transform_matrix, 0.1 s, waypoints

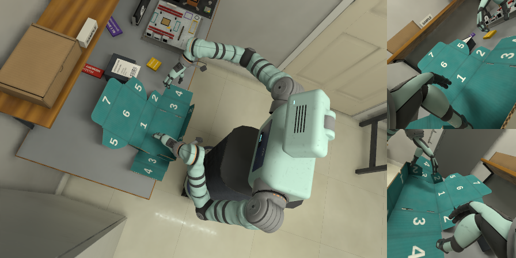R 512 -213 917, -8 20 -98, 66 75 10, 48, tips 13 9 104, 18 70 105, 3 69 105. L 462 60 908, 18 -10 -98, -96 22 -19, 81, tips 12 10 103, 18 -89 104, 3 -90 105. Base. Camera 451 331 1961, -8 -33 -94, -94 -29 19
right matrix: -0.750 0.657 -0.077 0.512 0.635 0.747 0.196 -0.213 0.187 0.098 -0.978 0.917; gripper: 0.048; thumb: 0.013 0.009 0.104; index: 0.018 0.070 0.105; middle: 0.003 0.069 0.105
left matrix: -0.233 -0.957 0.175 0.462 -0.971 0.219 -0.097 0.060 0.054 -0.193 -0.980 0.908; gripper: 0.081; thumb: 0.012 0.010 0.103; index: 0.018 -0.089 0.104; middle: 0.003 -0.090 0.105
base: 0.000 0.000 0.000

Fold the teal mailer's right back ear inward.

right matrix: -0.835 0.540 -0.110 0.556 0.513 0.834 0.202 -0.224 0.200 0.112 -0.973 0.902; middle: 0.003 0.070 0.105
left matrix: -0.099 -0.990 0.096 0.468 -0.993 0.091 -0.078 0.031 0.068 -0.103 -0.992 0.872; gripper: 0.080; thumb: 0.012 0.010 0.104; index: 0.018 -0.088 0.105; middle: 0.004 -0.090 0.105
